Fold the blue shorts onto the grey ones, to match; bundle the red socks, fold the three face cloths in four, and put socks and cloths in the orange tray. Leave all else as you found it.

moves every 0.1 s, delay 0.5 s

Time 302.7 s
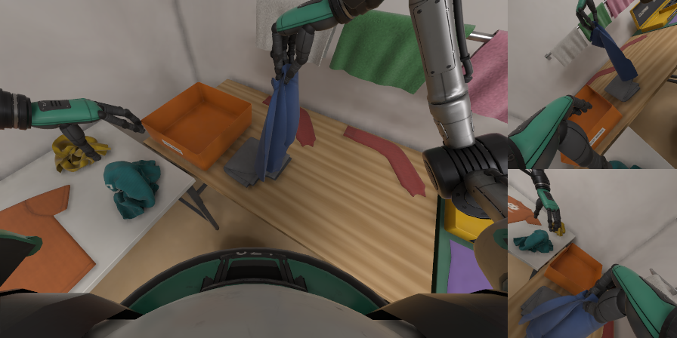C557 R516547342488599508418486556000t517534625i519550625m504547625r488547621l472549609e592559288 L419577319513598511424517437096t515512623i521395624m504394625r487393622l472396602e375512222 E500554

hold
hold
hold
hold
hold
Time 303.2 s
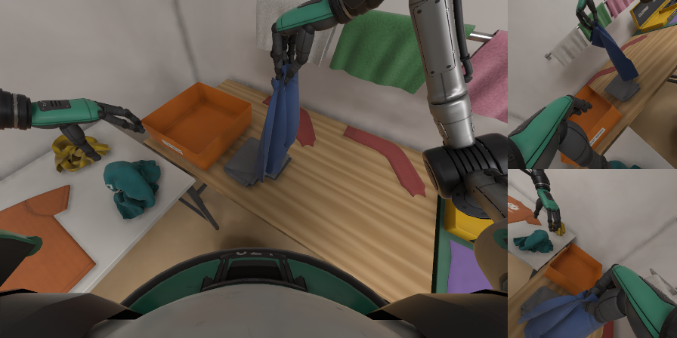C557 R516547342488599508418486556000t517534625i519550625m504547625r488547621l472549609e592559288 L419577319513598511424517437096t515512623i521395624m504394625r487393622l472396602e375512222 E500554

hold
hold
hold
hold
hold
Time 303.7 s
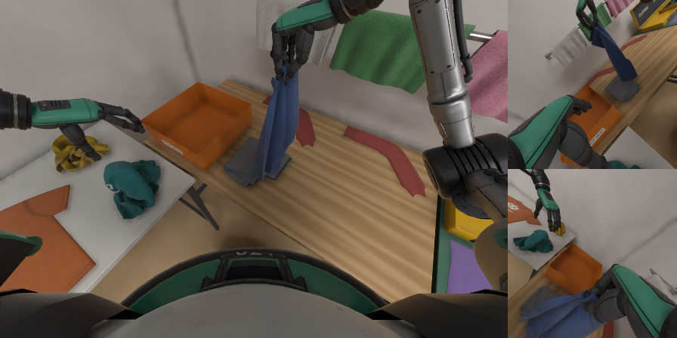C557 R516547342488599508418486556000t517534625i519550625m504547625r488547621l472549609e592559288 L419577319513598511424517437096t515512623i521395624m504394625r487393622l472396602e375512222 E500554

hold
R500502499
R501504499
R501506499
R501506499
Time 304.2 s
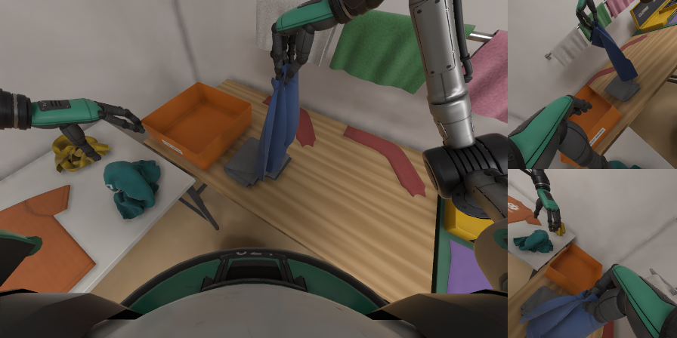C557 R516547342488599508418486556000t517534625i519550625m504547625r488547621l472549609e592559288 L419577319513598511424517437096t515512623i521395624m504394625r487393622l472396602e375512222 E500554

R501506499
R501506499
R500507499
R500507499
R500507500
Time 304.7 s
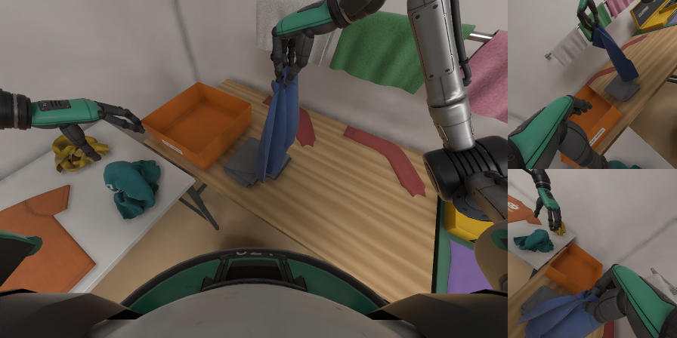C557 R517549341488599508418486556000t517534625i519550625m504547625r488547621l472549609e593560287 L419577319513598511424517437096t515512623i521395624m504394625r487393622l472396602e375512222 E500554

R500507500
R500508499
R500508499
R500508500
R500507500
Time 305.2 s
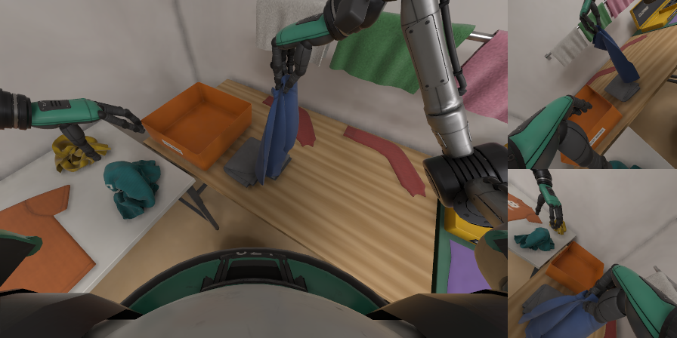C557 R517553341488599508418486556000t517534625i519550625m504547625r488547621l472549609e594562285 L419577319513598511424517437096t515512623i521395624m504394625r487393622l472396602e375512222 E500554

R498507501
R496507503
R493507505
R491507506501500501500
R489507507
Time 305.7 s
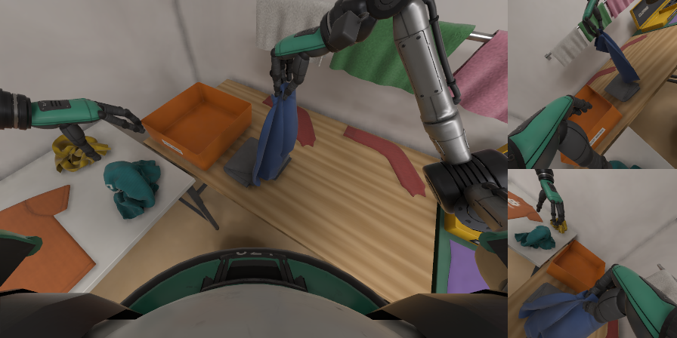C557 R517557341488599508418486556000t517534625i519550625m504547625r488547621l472549609e594564283 L419577319513598511424517437096t515512623i521395624m504394625r487393622l472396602e375512222 E500554

R488508508
R487507509501500501500
R486508508
R485508509501500502500
R485508510502500502500
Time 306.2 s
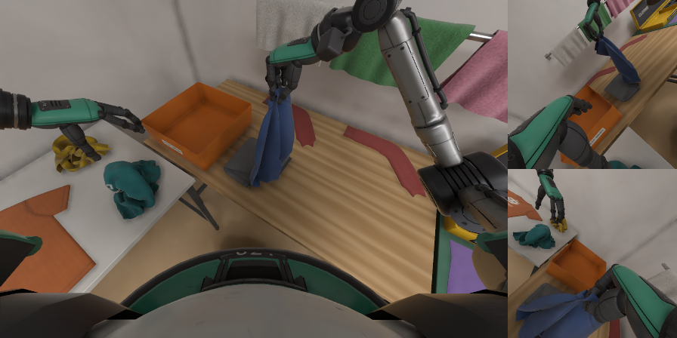C557 R514561343488599508418485556000t517534625i519550625m504547625r488547621l472549609e592566283 L419577319513598511424517437096t515512623i521395624m504394625r487393622l472396602e375512222 E500554

R484509511502500502500
R483509511501500502500
R482509511501500502500
R483510511502500502500
R483510511502500502500
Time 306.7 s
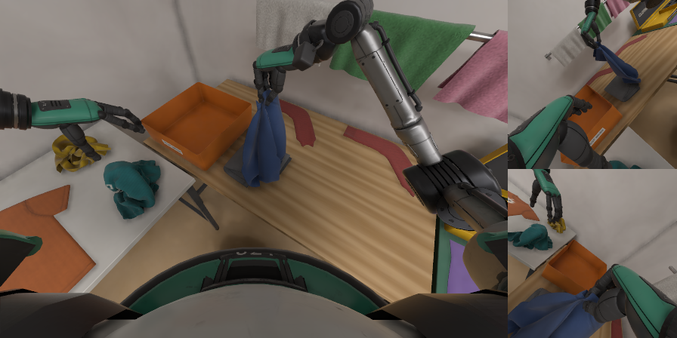C557 R506566348486599509419483556000t517534625i519550625m504547625r488547621l472549609e586568286 L419577319513598511424517437096t515512623i521395624m504394625r487393622l472396602e375512222 E500554

R483510511502500502500
R484510511502500502500
R484511511502500502500
R484511511501500502500
R484511510501500502500
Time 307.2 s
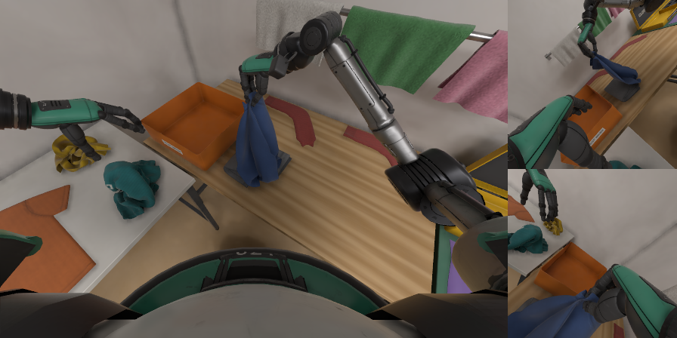C557 R497571354483598512419479555000t517534625i519550625m504547625r488547621l472549609e580569288 L419577319513598511424517437096t515512623i521395624m504394625r487393622l472396602e375512221 E500554

R485510509502500502500
R486511509502501502500
R487510508502500502500
R488510508502500502500
R489509507501500502500
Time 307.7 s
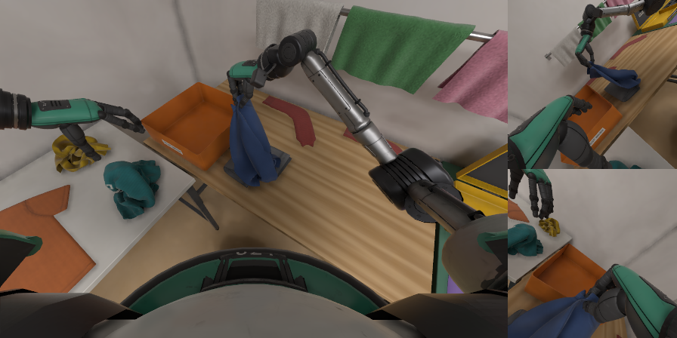C557 R488577361479597513420475554000t517534625i519550625m504547625r488547621l472549609e573571289 L419577319513598511424517437096t515512623i521395624m504394625r487393622l472396602e375512222 E500554

R490510507501500502500
R490509507501500502500
R491509506
R491508505502500501500
R492508505502500502500
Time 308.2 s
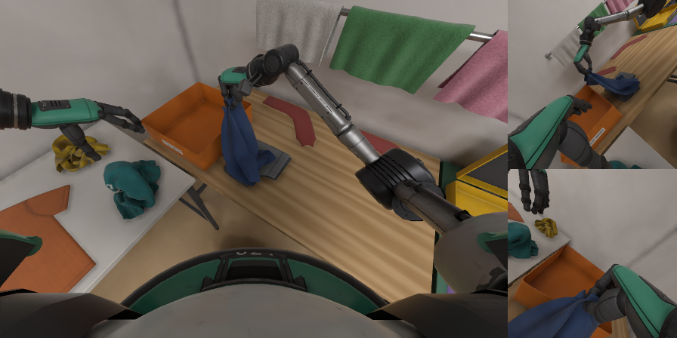C557 R481583366476596516421471554000t517534625i519550625m504547625r488547621l472549609e567572290 L419577319513598511424517437096t515512623i521395624m504394625r487393622l472396602e375512222 E500554

R493508505
R494507504
R494506504501500501500
R495506504
R497504502501501501500
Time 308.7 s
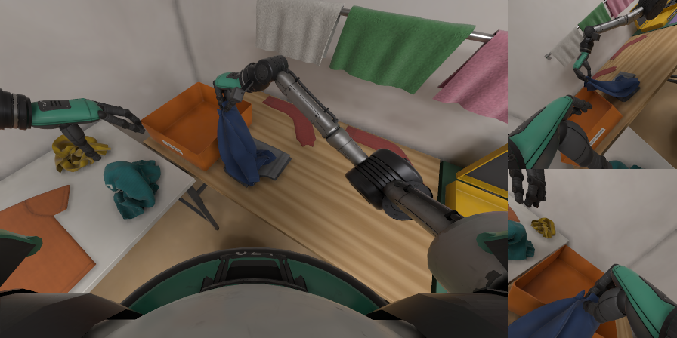C557 R476588369474595518421468553000t517534625i519550625m504547625r488547621l472549609e563573290 L419577319513598511424517437096t515512623i521395624m504394625r487393622l472396602e375512221 E500554

hold
hold
R500499500
hold
hold
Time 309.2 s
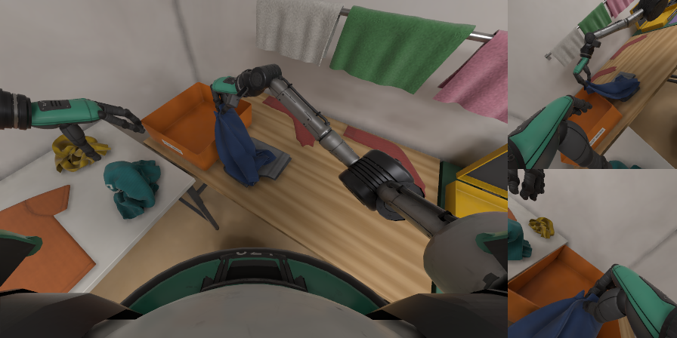C557 R472592371472594519422466553000t517534625i519550625m504547625r488547621l472549609e560573290 L419577319513598511424517437096t515512623i521395624m504394625r487393622l472396602e375512222 E500554

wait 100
R502495498
R504492497499499499500
R505490497
R505489497499500499500
R506489496499500499500
R506489495499500498500
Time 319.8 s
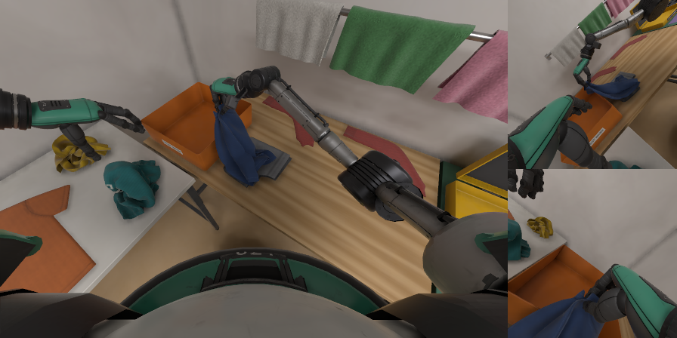C557 R472591371472594520422466553000t517534625i519550625m504547625r488547621l472549609e560573290 L419577319513598511424517437096t515512623i521395624m504394625r487393622l472396602e375512222 E500554

R507488495
R507487495499500499500
R507487495499500499500e510492504
R508487495499500498500
R508486495499499498500
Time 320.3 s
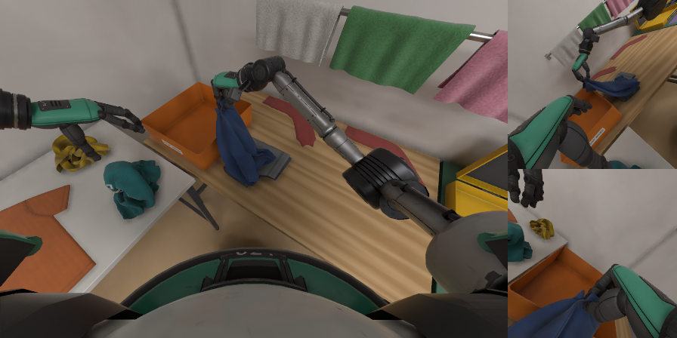C557 R475586369474595518421469553000t517534625i519550625m504547625r488547621l472549609e563572290 L419577319513598511424517437096t515512623i521395624m504394625r487393622l472396602e375512222 E500554

R509486494
R509485494499500499500
R510485494498500498500
R510485493498500498500
R510485493499500498500
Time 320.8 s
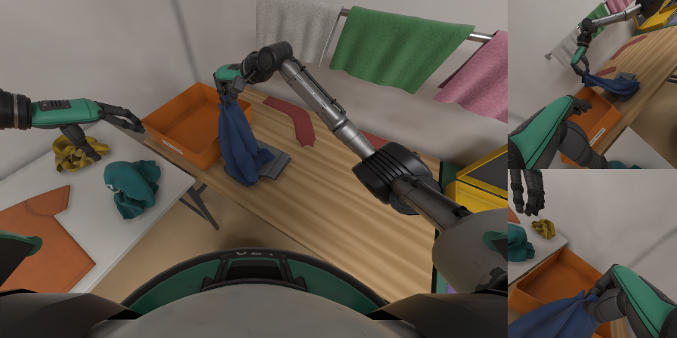C557 R479579366477596516420472554000t517534625i519550625m504547625r488547621l472549609e567569292 L419577319513598511424517437096t515512623i521395624m504394625r487393622l472396602e375512222 E500554

R510483493499500498500
R511482493498500498500
R512481492498500498500
R513480491498499497500
R513479491
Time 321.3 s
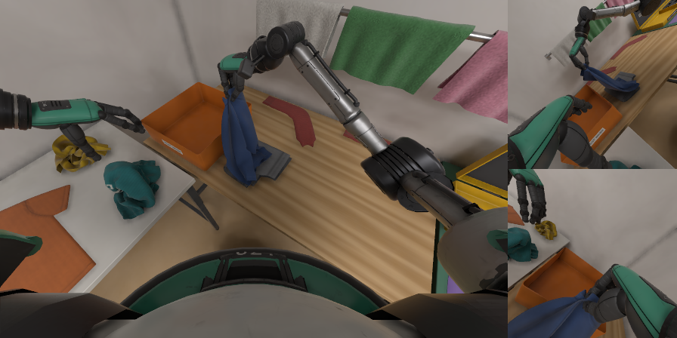C557 R485572363479597514420475554000t517534625i519550625m504547625r488547621l472549609e571567293 L419577319513598511424517437096t515512623i521395624m504394625r487393622l472396602e375512222 E500554

R514479491498500498500
R514479491498500497500
R515479490498500497500
R516481489498500498500
R517483489499500498500
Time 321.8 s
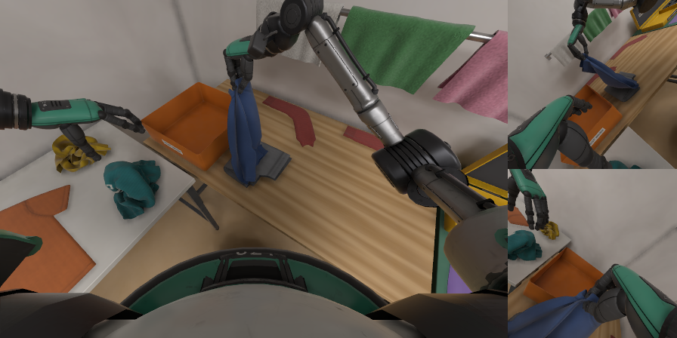C557 R491562358483598512419479554000t517534625i519550625m504547625r488547621l472549609e575562294 L419577319513598511424517437096t515512623i521395624m504394625r487393622l472396602e375512222 E500554

R518486488499500498500
R519489488499500498500
R521492487
R522494487498500499500
R525495486e521497491
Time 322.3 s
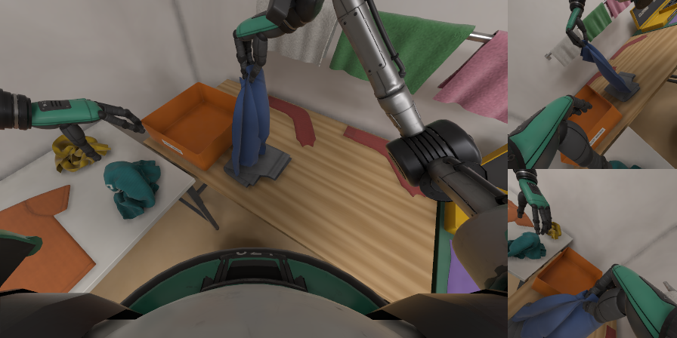C557 R499552353487599509418484555000t517534625i519550625m504547625r488547621l472549609e579558295 L419577319513598511424517437096t515512623i521395624m504394625r487393622l472396602e375512222 E500554

R527495486499500499500e525495489
R529495486e524496488
R530495486499499499500
R532496486
R533497486499500499500
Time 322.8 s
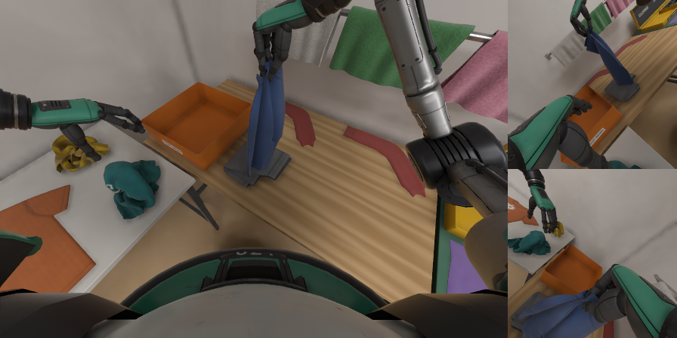C557 R511548346489599507418487556000t517534625i519550625m504547625r488547621l472549609e588557291 L419577319514598511424517437096t515512623i521395624m504394625r487393622l472396602e375512222 E500554

R533497485
R533497485499500499500
R533498484
R533499484
R532499484
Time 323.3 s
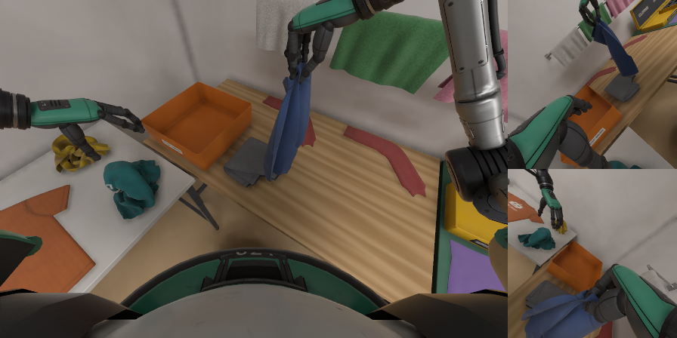C557 R527546338490599507418488555000t517534625i519550625m504547625r488547621l472549609e600557283 L419576319514598511424517437096t515512623i521395624m504394625r487393622l472396602e375512221 E500554

R532500483499500499500
R533500482
R534500482
R535500482
R535501481e511502470
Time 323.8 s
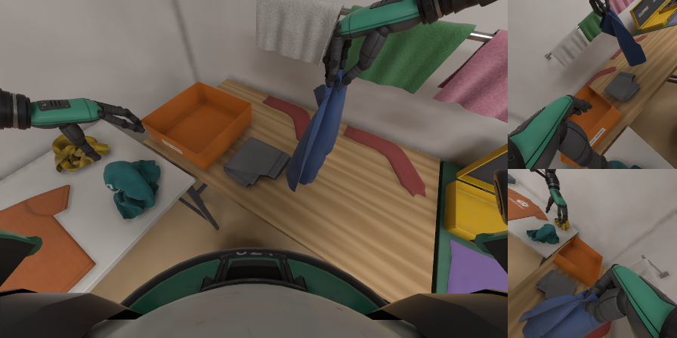C557 R544545330491599507418489556000t517534625i519550625m504547625r488547621l472549609e612556270 L419576319514598511424517437096t515512623i521395624m504394625r487393622l472396602e375512221 E500554

R536501480e505508474
R536502481
R535502481
R535502481498500499500e500509481
R534502482e503502478
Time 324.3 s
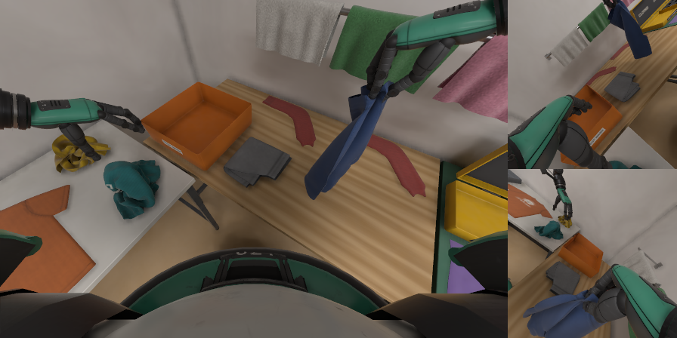C557 R562545320491599507418489556000t517534625i519550625m504547625r488547621l472549609e621556253 L419576319514598511424517437096t515512623i521395624m504394625r487393622l472396602e375512222 E500554

R534502482e504499476
R532502482e504498476
R531502483e504497477
R530502484e503496478
R528502484e502495479
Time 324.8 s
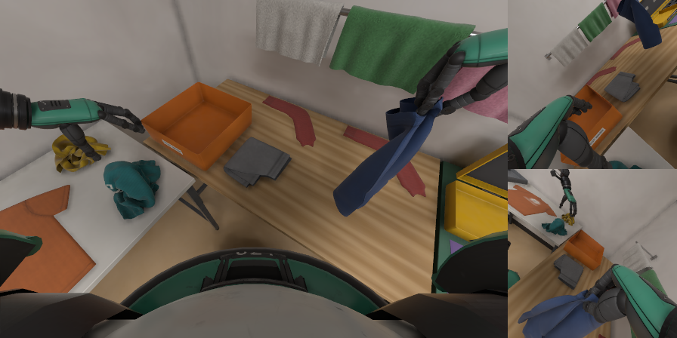C557 R581547310492600506418490556000t517534625i519550625m504547625r488547621l472549609e621562242 L419577319514598511424517437096t515512623i521395624m504394625r487393622l472396602e375512222 E500554

R526502485e501496481
R525502486e501496484
R523502487e501496486
R521501488e501496487
R519501489e501495487
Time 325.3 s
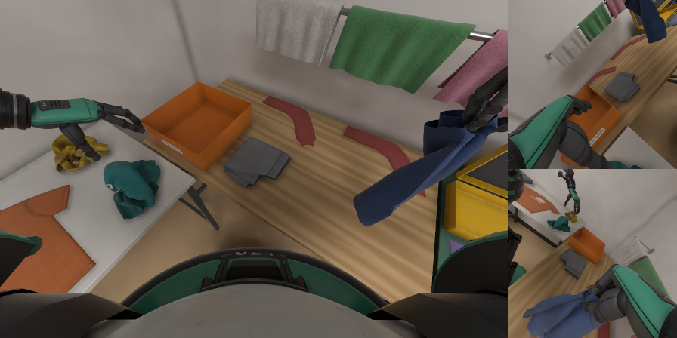C557 R597548301492600505418490556000t517534625i519550625m504547625r488547621l472549609e622561229 L419576319513598511424517437096t515512623i521395624m504394625r487393622l472396602e375512221 E500554

R517502490e501494487
R516502490e501493487
R516502491e501492488
R516502491e500493488
R515502492e500493489
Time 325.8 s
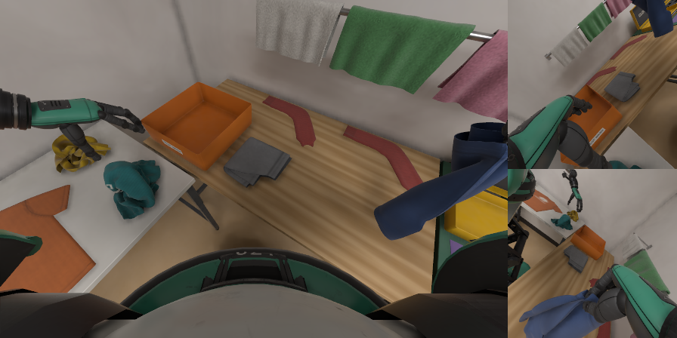C557 R609549294492600505418491556000t517534625i519550625m504547625r488547621l472549609e622560222 L419576319513598511424517437096t515512623i521395624m504394625r487393622l472396602e375512221 E500554

R513503492e500493489
R512503492e500493489
R512502493e500494491
R511502493e500495493
R511503494e500496493
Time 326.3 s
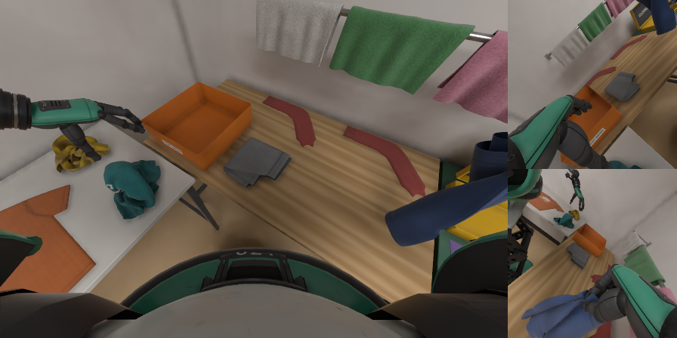C557 R617551289492600505418491556000t517534625i519550625m504547625r488547621l472549609e622557215 L419577319513598511424517437096t515512623i521395624m504394625r487393622l472396602e375512222 E500554

R510503494e500496494
R509502494e499499496
R509502494e499500497
R508502495
R507503496
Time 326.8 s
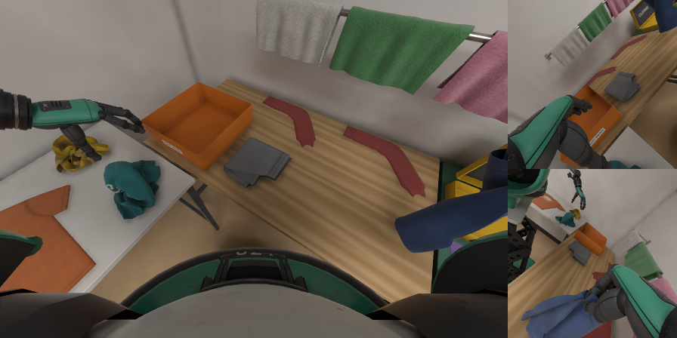C557 R624552285492600505417491556000t517534625i519550625m504547625r488547621l472549609e622553210 L419577319513598511424517437096t515512623i521395624m504394625r487393622l472396602e375512222 E500554

R506502496
R506502496
R506502496
R505502497
R503501498
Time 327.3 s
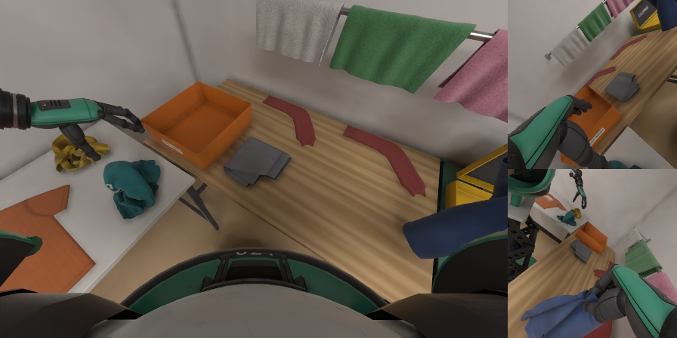C557 R628554282492600505417491556000t517534625i519550625m504547625r488547621l472549609e622553209 L419576319513598511424517437096t515512623i521395624m504394625r487393622l472396602e375512221 E500554

hold
hold
hold
hold
hold
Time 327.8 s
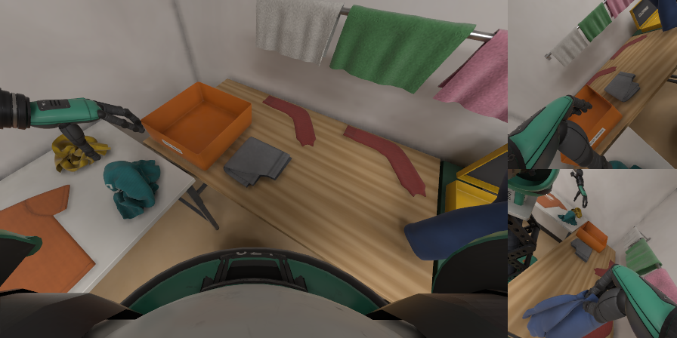C557 R631555281492600505417491556000t517534625i519550625m504547625r488547621l472549609e621554208 L419576319513598511424517437096t515512623i521395624m504394625r487393622l472396602e375512221 E500554

R499499500
hold
hold
hold
hold
